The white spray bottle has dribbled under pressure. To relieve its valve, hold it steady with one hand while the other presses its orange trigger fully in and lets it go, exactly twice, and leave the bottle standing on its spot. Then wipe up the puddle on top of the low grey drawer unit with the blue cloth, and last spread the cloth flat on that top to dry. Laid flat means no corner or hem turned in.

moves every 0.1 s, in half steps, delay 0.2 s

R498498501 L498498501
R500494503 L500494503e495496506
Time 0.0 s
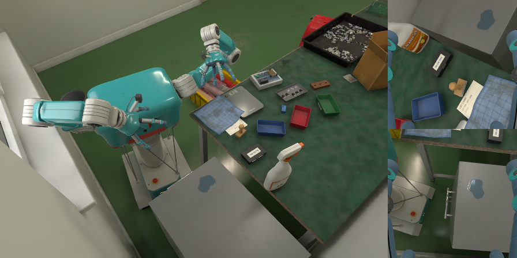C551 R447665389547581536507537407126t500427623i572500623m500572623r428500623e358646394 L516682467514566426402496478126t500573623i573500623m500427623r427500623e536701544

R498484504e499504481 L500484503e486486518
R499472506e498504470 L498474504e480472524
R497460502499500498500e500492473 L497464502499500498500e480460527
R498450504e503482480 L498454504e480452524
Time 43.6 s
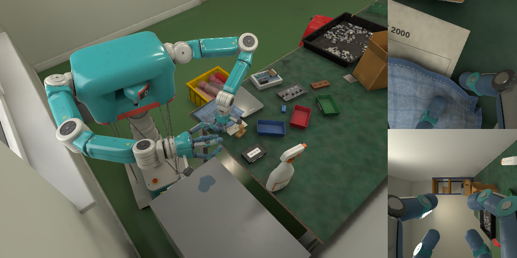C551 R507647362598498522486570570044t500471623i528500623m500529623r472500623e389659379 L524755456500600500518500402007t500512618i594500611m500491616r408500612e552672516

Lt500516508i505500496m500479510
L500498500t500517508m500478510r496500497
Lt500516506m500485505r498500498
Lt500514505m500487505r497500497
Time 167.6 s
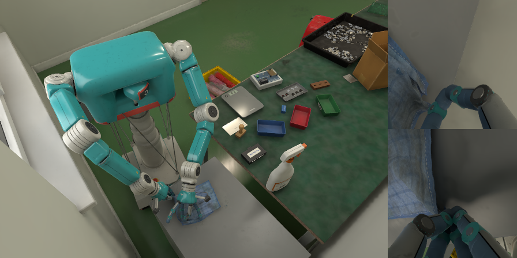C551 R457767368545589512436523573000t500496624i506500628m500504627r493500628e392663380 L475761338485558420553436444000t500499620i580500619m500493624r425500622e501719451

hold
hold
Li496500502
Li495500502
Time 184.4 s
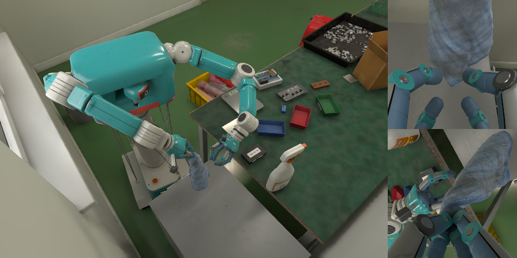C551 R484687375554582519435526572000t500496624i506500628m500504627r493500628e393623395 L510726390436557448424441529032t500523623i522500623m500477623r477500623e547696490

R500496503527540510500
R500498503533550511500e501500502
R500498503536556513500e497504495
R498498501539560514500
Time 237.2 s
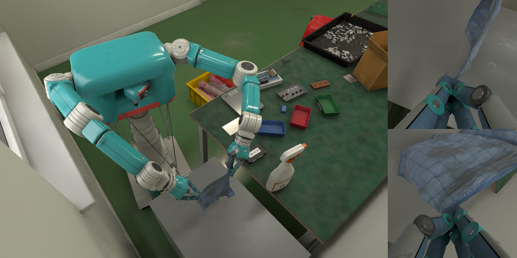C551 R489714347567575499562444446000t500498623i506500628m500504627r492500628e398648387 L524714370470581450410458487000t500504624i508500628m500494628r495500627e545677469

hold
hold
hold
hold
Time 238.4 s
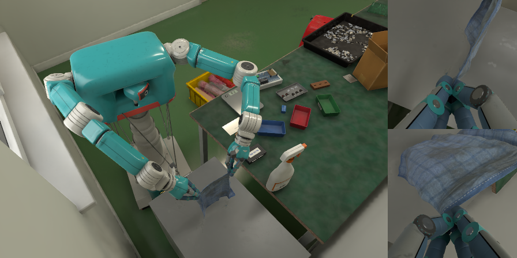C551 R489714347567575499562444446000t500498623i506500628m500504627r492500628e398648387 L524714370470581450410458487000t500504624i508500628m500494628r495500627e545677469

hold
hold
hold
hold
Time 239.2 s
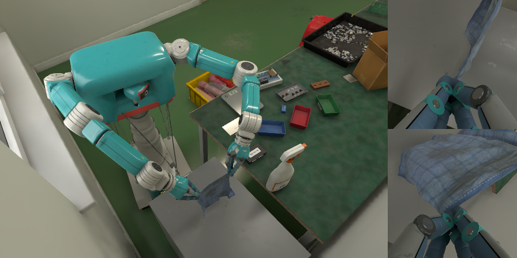C551 R489714347566575499563444446000t500498623i506500628m500504627r492500628e398648387 L524714370470581450410458487000t500504624i508500628m500494628r495500627e545677469

hold
hold
hold
hold
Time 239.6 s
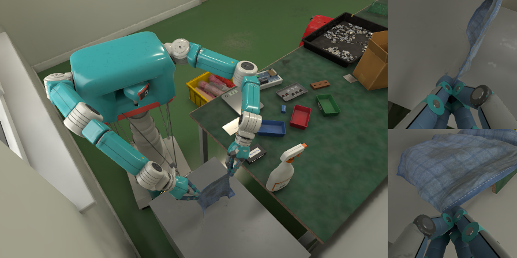C551 R489714347567575499562444446000t500498623i506500628m500504627r492500628e398648387 L524714370470581450410458487000t500504624i508500628m500494628r495500627e545677469

hold
hold
hold
hold
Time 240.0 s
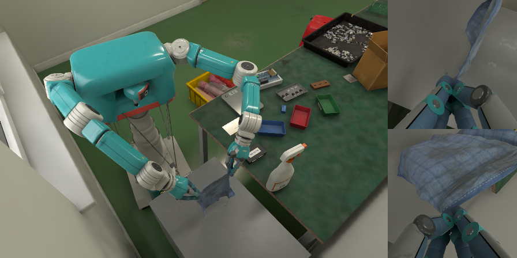C551 R489714347566575499563444446000t500498623i506500628m500504627r492500628e398648387 L524714370470581450410458487000t500504624i508500628m500494628r495500627e545677469

hold
hold
hold
hold
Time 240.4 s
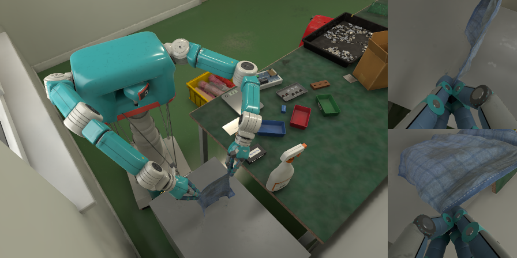C551 R489714347567575499562443446000t500498623i506500628m500504627r492500628e398648387 L524714370470581450410458487000t500504624i508500628m500494628r495500627e545677469

hold
hold
hold
hold
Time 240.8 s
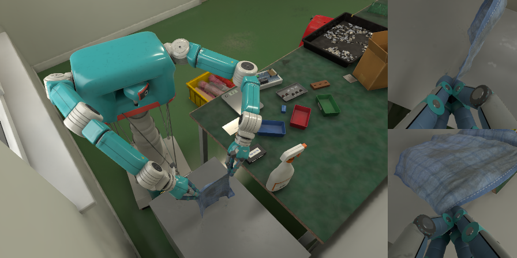C551 R489714347566575499563444446000t500498623i506500628m500504627r493500628e398648387 L524714370470581450410458487000t500504624i508500628m500494628r495500627e545677469

hold
hold
hold
hold
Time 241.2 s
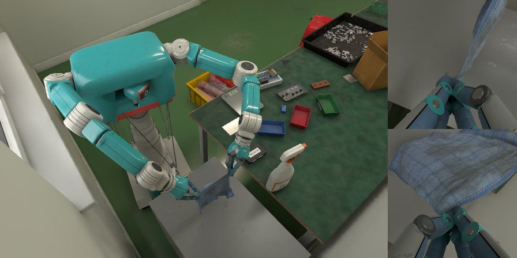C551 R489714347567575499563444446000t500498623i506500628m500504627r493500628e398648387 L524714370470581450410458487000t500504624i508500628m500494628r495500627e545677469

hold
hold
hold
hold
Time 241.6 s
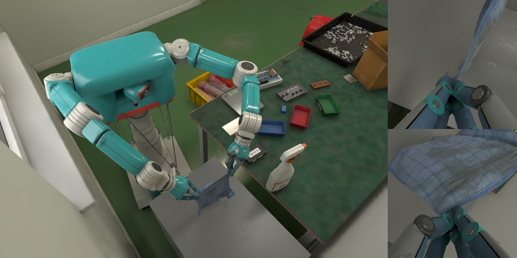C551 R489714347567575499563444446000t500498623i506500628m500504627r493500628e398648387 L524714370470581450410458487000t500504624i508500628m500494628r495500627e545677469

hold
hold
hold
hold
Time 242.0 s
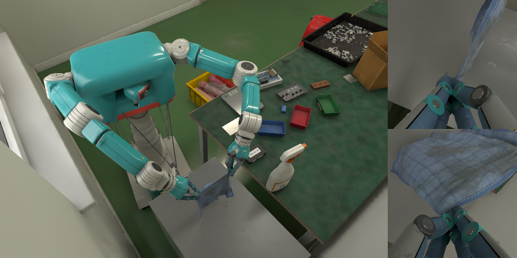C551 R489714347567575499563444446000t500498623i506500628m500504627r493500628e398648387 L524714370470581450410458487000t500504624i508500628m500494628r495500627e545677469

hold
hold
hold
hold
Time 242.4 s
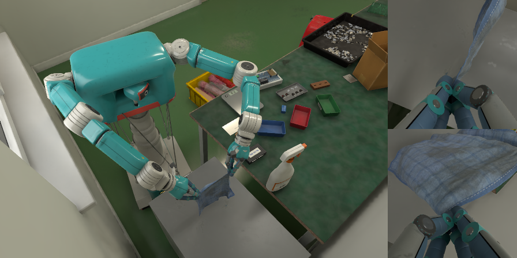C551 R489714347567575499563444446000t500498623i506500628m500504627r493500628e398648387 L524714370470581450410458487000t500504624i508500628m500494628r495500627e545677469

hold
hold
hold
hold
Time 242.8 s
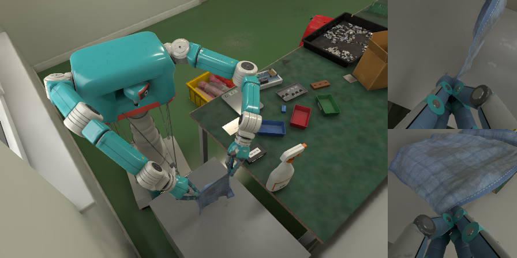C551 R489714347567575499563444446000t500498623i506500628m500504627r493500628e398648387 L524714370470581450410458487000t500504624i508500628m500494628r495500627e545677469

hold
hold
hold
hold
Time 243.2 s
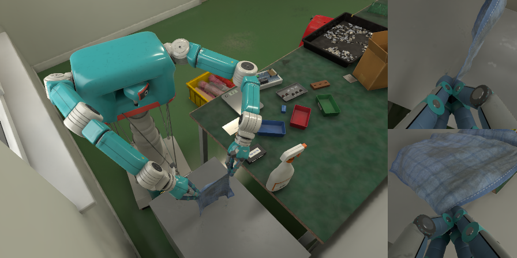C551 R489714347567575499563444446000t500498623i506500628m500504627r493500628e398648387 L524714370470581450410458487000t500504624i508500628m500494628r495500627e545677469

hold
hold
hold
hold
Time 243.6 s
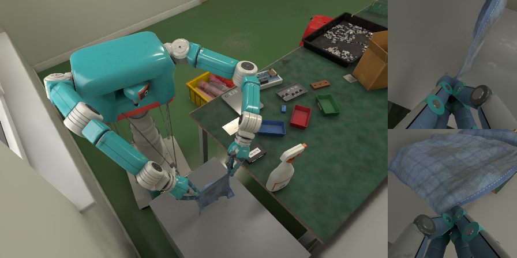C551 R489714347567575499563444446000t500498623i506500628m500504627r493500628e398648387 L524714370470581450410458487000t500504624i508500628m500494628r495500627e545677469

hold
hold
hold
hold
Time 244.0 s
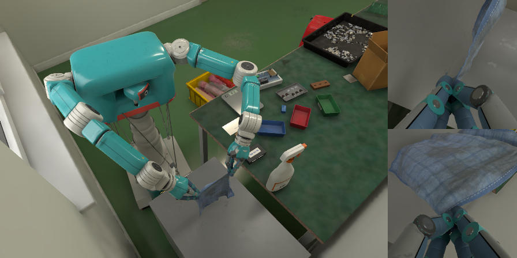C551 R489714347567575499563444446000t500498623i506500628m500504627r493500628e398648387 L524714370470581450410458487000t500504624i508500628m500494628r495500627e545677469

hold
R503500498499502498500e494510495 L503498498
R507502493496504498500 L507502493
R511506485493506497500 L514506485499500498500
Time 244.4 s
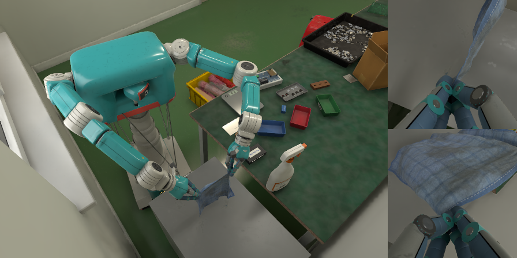C551 R489714346567574499562443446000t500498623i506500628m500504627r493500628e398649386 L524714370470581450410458487000t500504624i508500628m500494628r495500627e545677469

R519510482489508495500 L520508480
R524514475487510495500 L525512473
R525516473485512493500 L527514469
R522518479488512494500 L523518474
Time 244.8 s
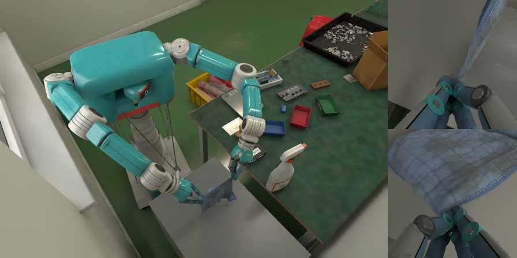C551 R494717341569571487556437447000t500498623i506500628m500504627r493500628e401655388 L529717364470581450410458487000t500504624i508500628m500494628r495500627e542678464

R515522487489510495500 L516520484499500498500
R505524497490506497500 L506524498496500498500
R496526508493504497500 L497528510495498496500
R487528519497504500500 L487528519494498495500
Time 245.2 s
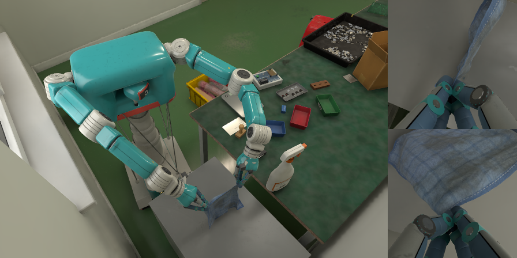C551 R497722338570568479551431448000t500498623i506500628m500504627r493500628e404662390 L532722361470581449410459488000t500504624i508500628m500494628r495500627e539681460

R480528527498502501500 L479528530494500495500
R476526532498502501500 L476528535492500496500
R474524533498502501500 L476524535492500496500
R473522534500502503500 L473524534492500496500
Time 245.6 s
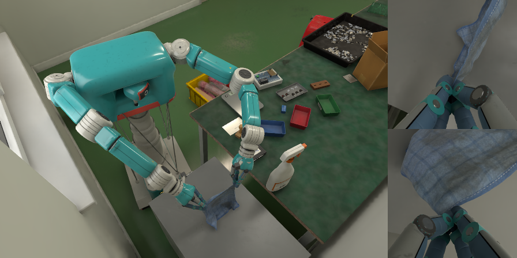C551 R492730344569568476550430448000t500498623i506500628m500504627r493500628e402658388 L528730367474579444408462489000t500504624i508500628m500494628r495500627e543684468

R474524533498502504500 L473526534491500494500
R476526532 L476526535493500493500
R476526532 L476526535494500495500
R473528531500502503500e486500488 L473526531492500496500
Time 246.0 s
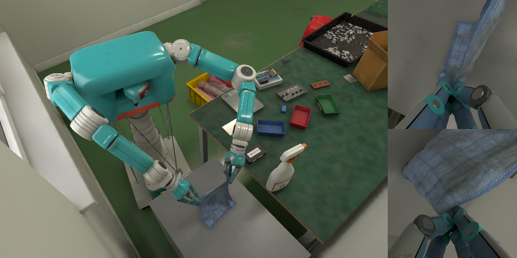C551 R488735350568569474550431449000t500498623i506500628m500504627r493500628e400653387 L523735373478577440406466491000t500504624i508500628m500494628r495500627e546687477

R475528530e486506488 L476526532492502496500e507508527
R478524528 L478522531495502496500
R482518523498500501500 L481518526495500496500
R487514516 L486514518495500496500
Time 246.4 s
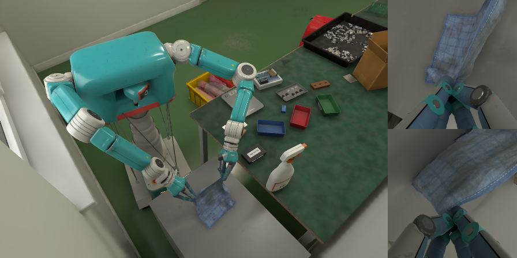C551 R483742356567569474551431448000t500498623i506500628m500504627r493500628e397654385 L518741379480574436405469493000t500504624i508500628m500494628r495500627e547689483

R494506512 L492508513
R495500506
R497498502
hold
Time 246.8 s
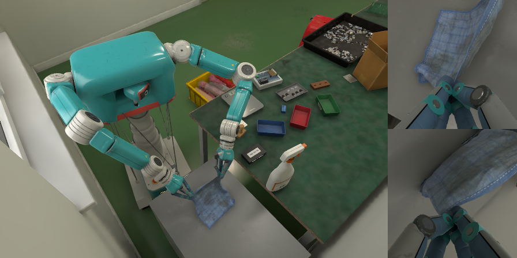C551 R481744359567570473551431449000t500498623i506500628m500504627r493500628e396655384 L516744382481573435405470494000t500504624i508500628m500494628r495500627e547691485

hold
hold
hold
hold
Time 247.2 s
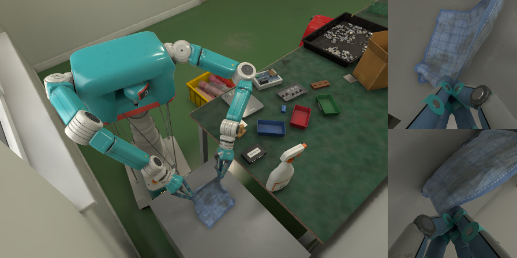C551 R481744359567570473551431449000t500498623i506500628m500504627r493500628e396655384 L516744382481573435405470494000t500504624i508500628m500494628r495500627e547691485

hold
hold
hold
hold
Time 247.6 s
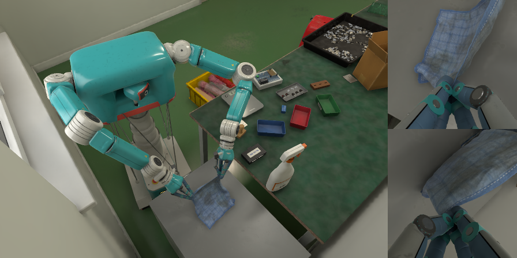C551 R481744359567570473551431449000t500498623i506500628m500504627r493500628e396655384 L516744382481573435405470494000t500504624i508500628m500494628r495500627e547691485

hold
hold
hold
hold
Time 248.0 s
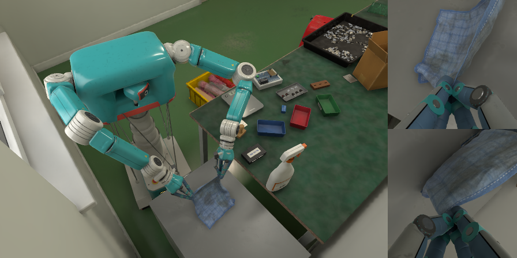C551 R481744359567570473551431449000t500498623i506500628m500504627r493500628e396655384 L516744382481573435405470494000t500504624i508500628m500494628r495500627e547691485

hold
hold
hold
hold
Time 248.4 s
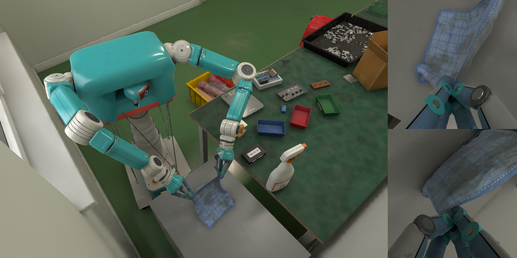C551 R481744359567570473551431449000t500498623i506500628m500504627r493500628e396655384 L516744382481573435405470494000t500504624i508500628m500494628r495500627e547691485

hold
hold
hold
hold
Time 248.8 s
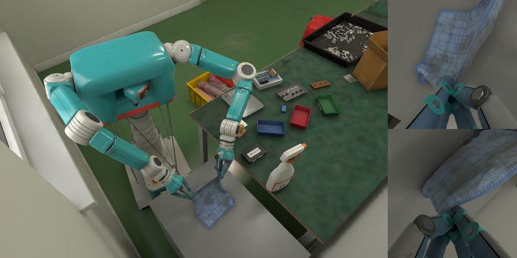C551 R481744359567570473551431449000t500498623i506500628m500504627r493500628e396655384 L516744382481573435405470494000t500504624i508500628m500494628r495500627e547691485

hold
hold
hold
hold
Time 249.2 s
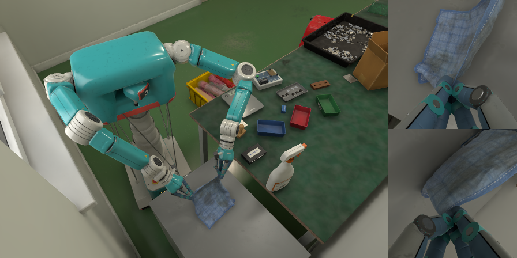C551 R481744359567570473551431449000t500498623i506500628m500504627r493500628e396655384 L516744382481573435405470494000t500504624i508500628m500494628r495500627e547691485

hold
hold
hold
hold
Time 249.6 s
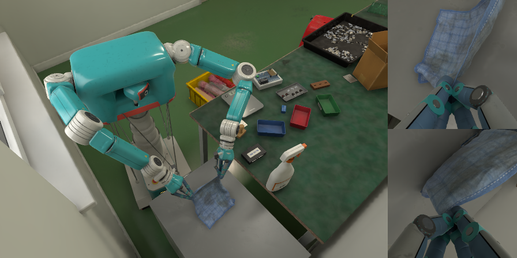C551 R481744359567570473551431449000t500498623i506500628m500504627r493500628e396655384 L516744382481573435405470494000t500504624i508500628m500494628r495500627e547691485

hold
hold
hold
hold
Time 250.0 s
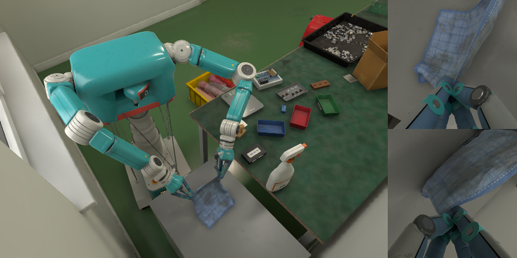C551 R481744359567570473551431449000t500498623i506500628m500504627r493500628e396655384 L516744382481573435405470494000t500504624i508500628m500494628r495500627e547691485

hold
hold
hold
hold
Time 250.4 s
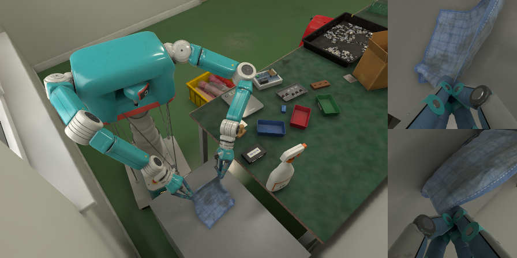C551 R481744359567570473551431449000t500498623i506500628m500504627r493500628e396655384 L516744382481573435405470494000t500504624i508500628m500494628r495500627e547691485

hold
hold
hold
hold
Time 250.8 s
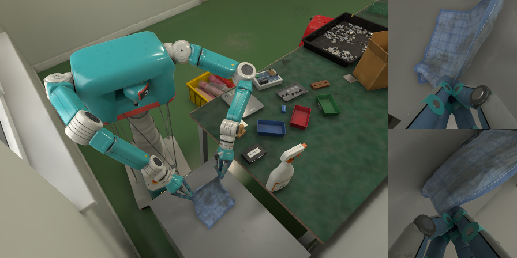C551 R481744359567570473551431449000t500498623i506500628m500504627r493500628e396655384 L516744382481573435405470494000t500504624i508500628m500494628r495500627e547691485

hold
hold
hold
hold
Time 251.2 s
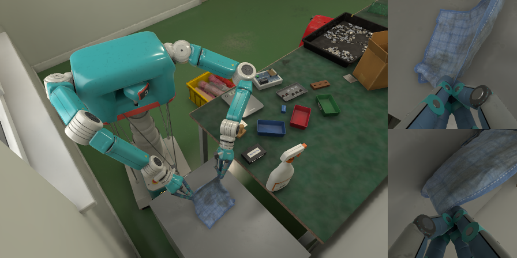C551 R481744359567570473551431449000t500498623i506500628m500504627r493500628e396655384 L516744382481573435405470494000t500504624i508500628m500494628r495500627e547691485

hold
hold
hold
hold
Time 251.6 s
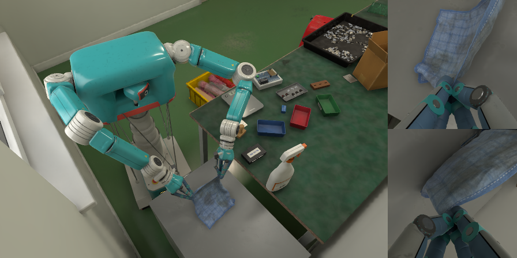C551 R481744359567570473551431449000t500498623i506500628m500504627r493500628e396655384 L516744382481573435405470494000t500504624i508500628m500494628r495500627e547691485

hold
hold
hold
hold
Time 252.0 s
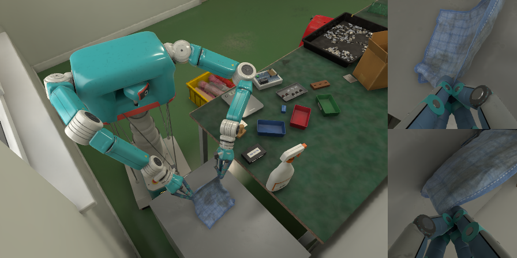C551 R481744359567570473551431449000t500498623i506500628m500504627r493500628e396655384 L516744382481573435405470494000t500504624i508500628m500494628r495500627e547691485

hold
hold
hold
hold
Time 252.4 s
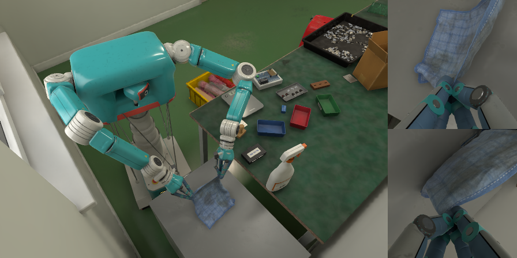C551 R481744359567570473551431449000t500498623i506500628m500504627r493500628e396655384 L516744382481573435405470494000t500504624i508500628m500494628r495500627e547691485

hold
hold
hold
hold
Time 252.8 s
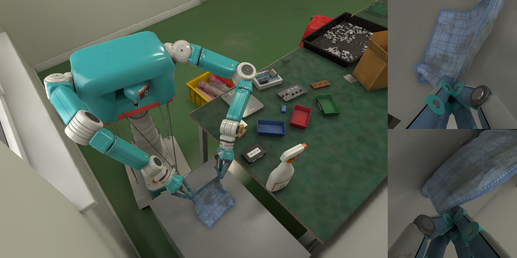C551 R481744359567570473551431449000t500498623i506500628m500504627r493500628e396655384 L516744382481573435405470494000t500504624i508500628m500494628r495500627e547691485

hold
hold
hold
hold
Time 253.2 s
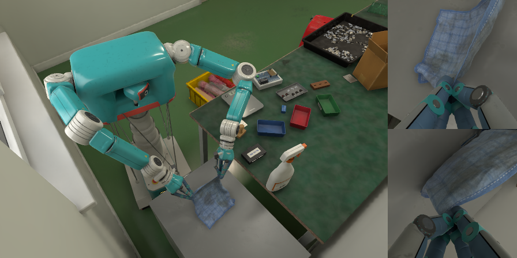C551 R481744359567570473551431449000t500498623i506500628m500504627r493500628e396655384 L516744382481573435405470494000t500504624i508500628m500494628r495500627e547691485

hold
hold
hold
hold
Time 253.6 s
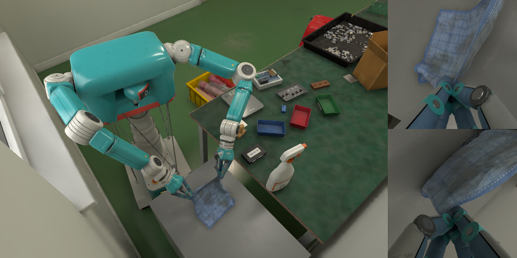C551 R481744359567570473551431449000t500498623i506500628m500504627r493500628e396655384 L516744382481573435405470494000t500504624i508500628m500494628r495500627e547691485

hold
hold
hold
hold
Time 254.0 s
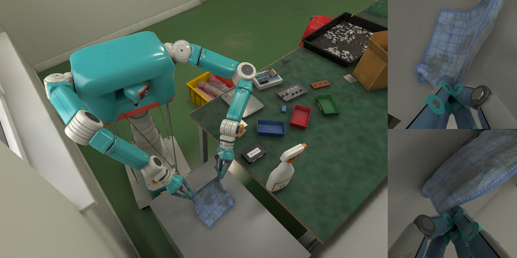C551 R481744359567570473551431449000t500498623i506500628m500504627r493500628e396655384 L516744382481573435405470494000t500504624i508500628m500494628r495500627e547691485

hold
hold
hold
hold
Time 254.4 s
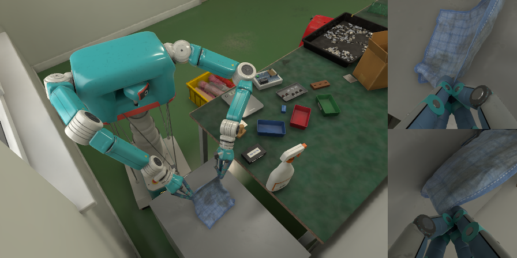C551 R481744359567570473551431449000t500498623i506500628m500504627r493500628e396655384 L516744382481573435405470494000t500504624i508500628m500494628r495500627e547691485

hold
hold
hold
hold
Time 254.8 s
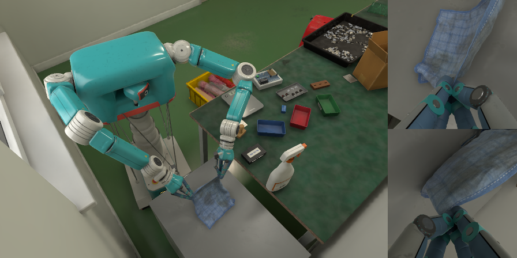C551 R481744359567570473551431449000t500498623i506500628m500504627r493500628e396655384 L516744382481573435405470494000t500504624i508500628m500494628r495500627e547691485

hold
hold
hold
R500492500 L498492501
